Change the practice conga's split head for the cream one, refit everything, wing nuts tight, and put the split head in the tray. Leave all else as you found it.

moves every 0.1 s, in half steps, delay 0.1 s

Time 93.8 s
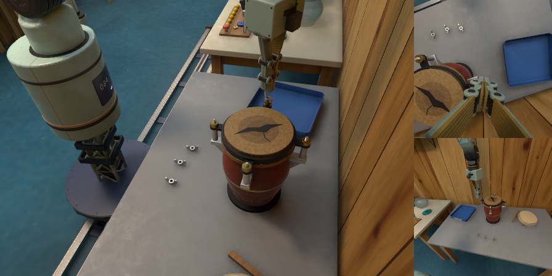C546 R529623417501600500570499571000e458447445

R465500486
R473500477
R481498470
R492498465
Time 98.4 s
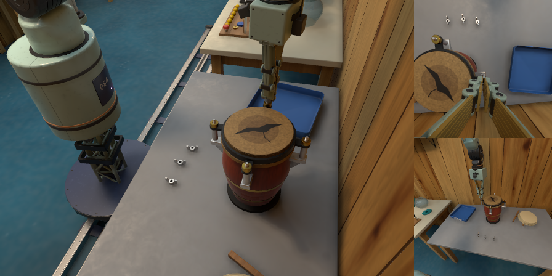C546 R530623409500600500529500596003e459450441

R500494500500414500500
R500494500500414500500
R499494498500416500500
R499494498500416500500
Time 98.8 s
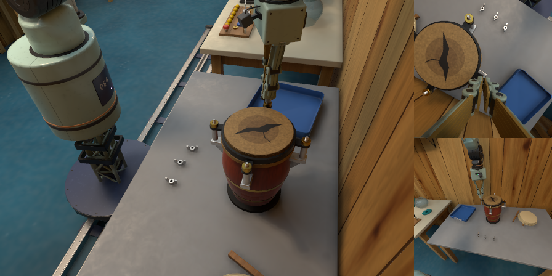C546 R530623409500600500476500597003e459450441

R499492498500420500500
R500492500500448500500
hold
R500502500500498500500
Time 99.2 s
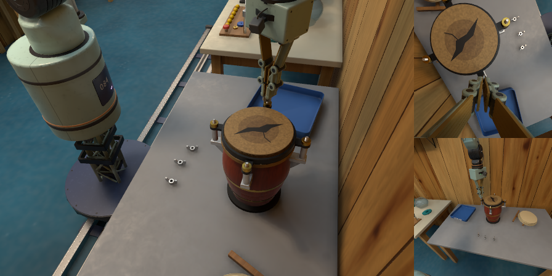C546 R530621409500600500435499576003e459449441

hold
R500496500
R500478500
R495460503
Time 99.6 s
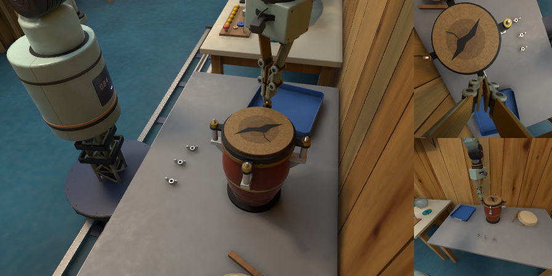C546 R530621409500600500435499576003e458448442

R468458520500506500500
R437470540500514500500
R410484557500520500500
R395496566501524502500
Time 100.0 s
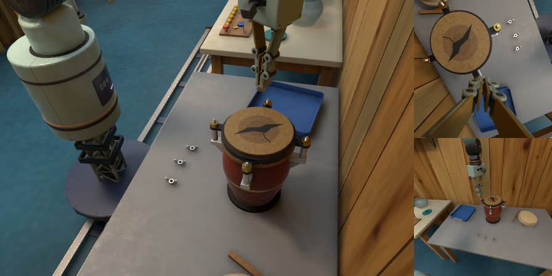C546 R519613416501600499442501581003e448440448

R392514568502526503500
R394532567503526505500
R407562559503526505500
R426590547503526505500
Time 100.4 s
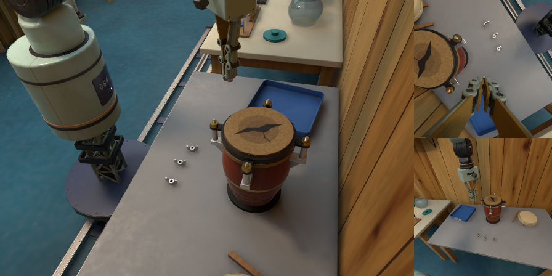C546 R500618428502600499456501590003e441434453

R449612532502526503500
R466622521502524503500
R478626514501524502500
R481628512500524500500
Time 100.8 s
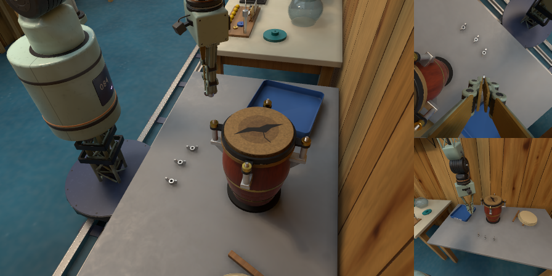C546 R490645434499600500475500597003e459447447

R483628511499520498500
R483624511499516498500
R486616509501514497500
R490602506499512498500
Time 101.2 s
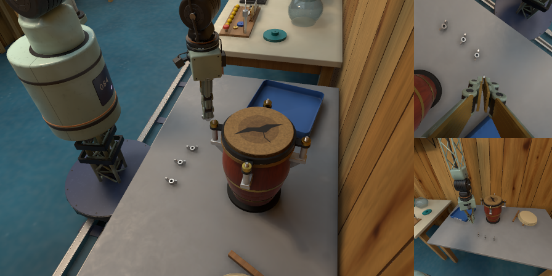C546 R486668436499600500487499599003e479469439

R495584503499510498500
R498568501500506500500
R500548500
R500532500
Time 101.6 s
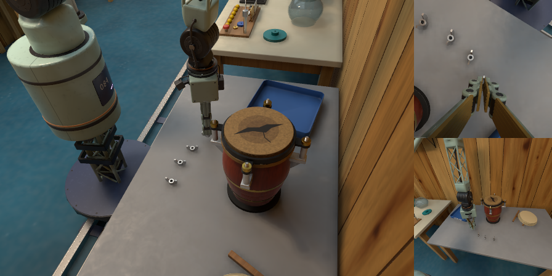C546 R486686437499600501493499600003e490483435

R500516500
hold
hold
hold
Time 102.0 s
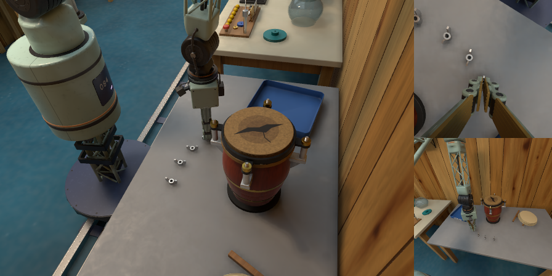C546 R486688437499600500493500600003e491485435

R500502500500502500518
hold
hold
hold
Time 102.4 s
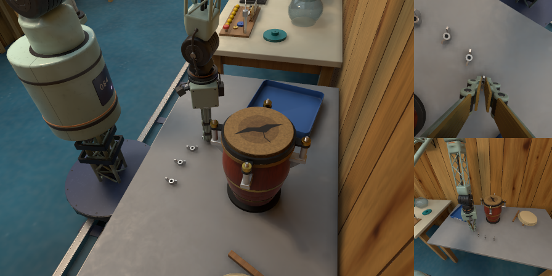C546 R486688437499600500494500600022e491486435

hold
hold
R500468500500512500500
R499436498500528500509
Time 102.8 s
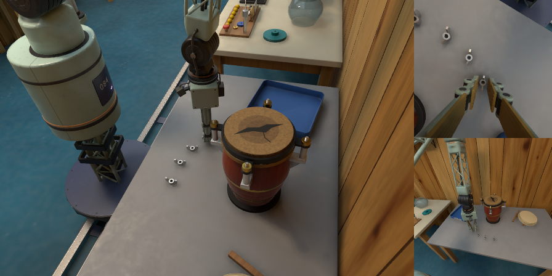C546 R486684437499600500500500600024e490484435

R498418497499548498500
R501426494500562500500
R503430493501552502500
R502430492501530502500
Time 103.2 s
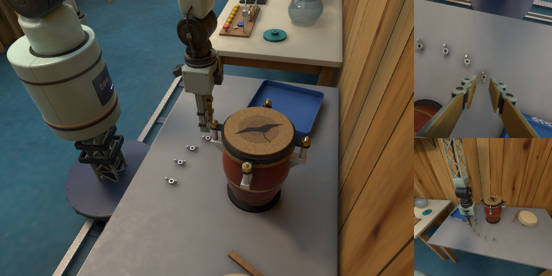C546 R486670436500600500533500594033e479468439

R501434490500516500500
R501434490500518500500
R502430489501540502500
R503428486501564502500
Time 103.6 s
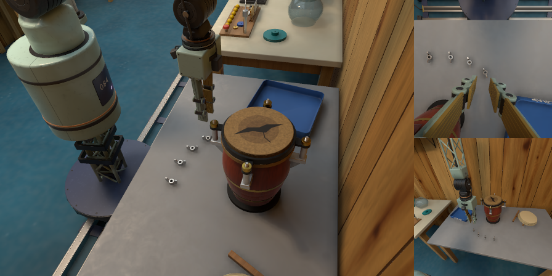C546 R486656434500600500550500587033e467455442

R503424486500578500500
R503422486500582500500
R503420486501584502500
R501422483501584502500
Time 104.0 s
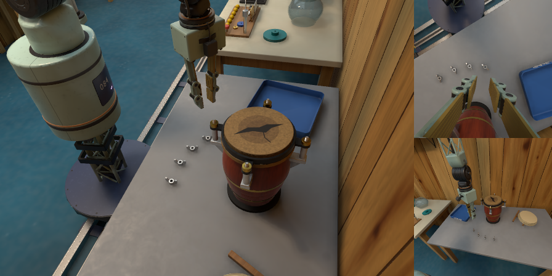C546 R486640431501600500589499545033e452443446

R502424477501584502500
R504426469500586500500
R508434457500586500500
R507442448501584502500
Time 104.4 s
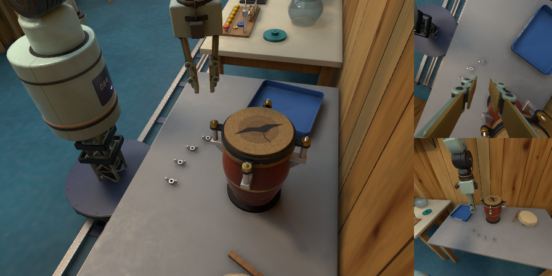C546 R487624425501600500599499485033e439434448

R510456434501584502500
R510470425498584501500
R511486420498584501500
R511496420498584501500
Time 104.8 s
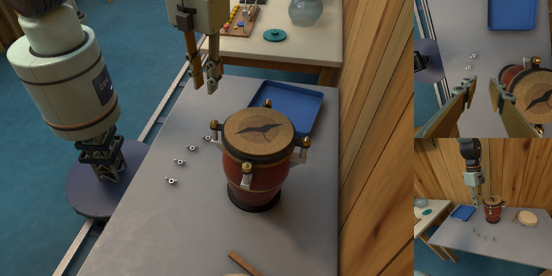C546 R489617411501600501572500431033e434433443

R511502417498586501500
R511502420498584501500
R509508433496574500500
R506516449496560500500
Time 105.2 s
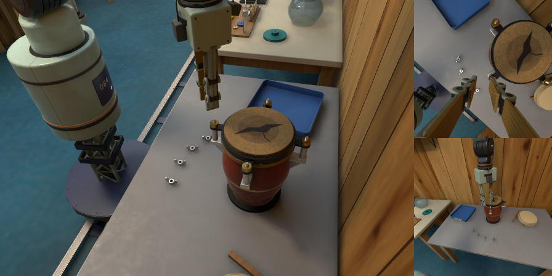C546 R491617395500600502522501402033e435437434

R503514472496536500500
R500506488497514499500
hold
hold
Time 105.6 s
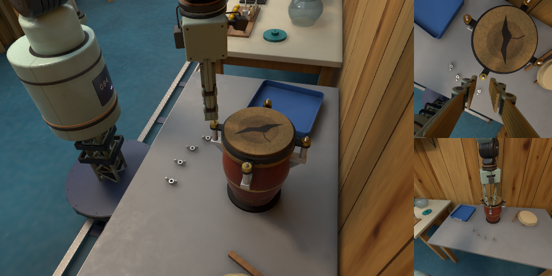C546 R492619391500600500505500400033e436438431

hold
hold
hold
R501500502
hold
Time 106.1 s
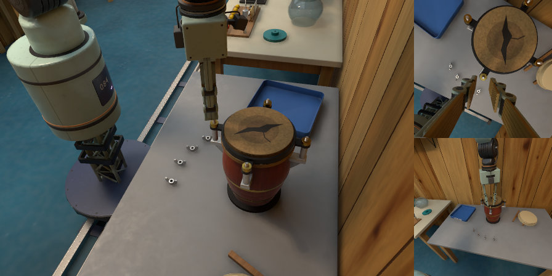C546 R492619391500600500505500400033e436438432

hold
hold
R502528499
R502552499
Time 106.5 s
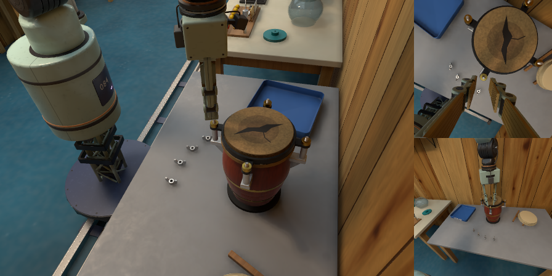C546 R492619392500600500506500400033e437439431

R502556499
R500536500
R498516501
hold
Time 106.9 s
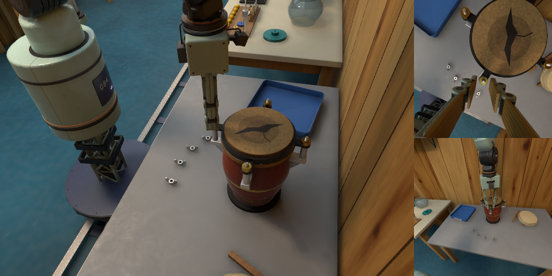C546 R492629392500600500506500400033e443444427

hold
R502498499499500498479
R502502499500500500500
hold
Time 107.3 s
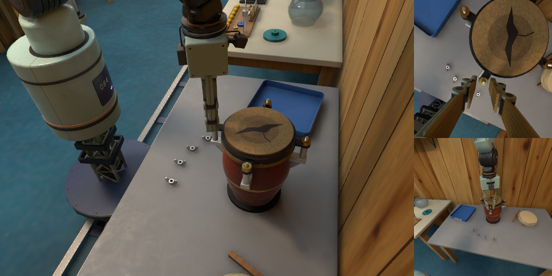C546 R492629391501600500506500400029e442443427

R500500500
hold
hold
hold
R500500500500500500490
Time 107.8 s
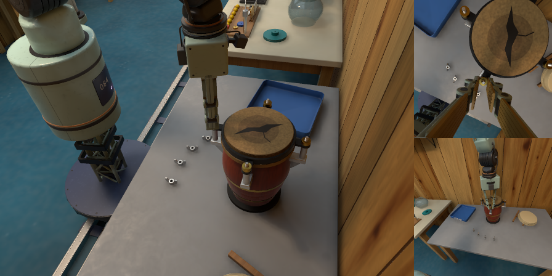C546 R492629391500600500506500400019e442443427

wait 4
R500482500
R500464500
R500444500
R493442497500498500500
R465450486500484500500
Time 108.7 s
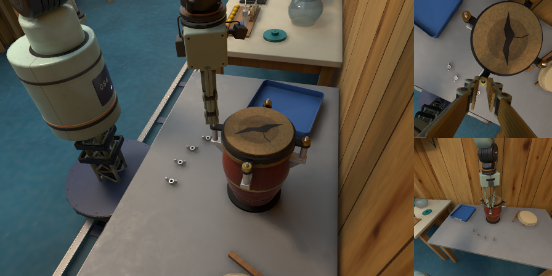C546 R492621391501600499506499400019e436438432

R429470474501468502500
R401498463501452502500
R389520459501444502500
R393552461499438503500
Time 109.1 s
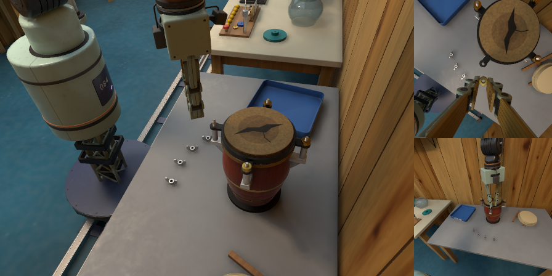C546 R477617386502600500531500405019e425434428

R407584465498436504500
R428612472496434505500
R442626480498434504500
R455630486497434502500
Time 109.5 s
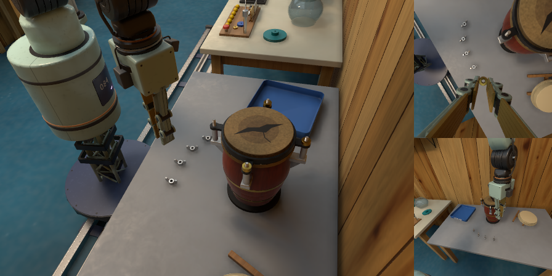C546 R459634379501600501571500429019e428444411

R461630487497436502500
R465616489498444501500
R470602490497454499500
R476586492497462499500
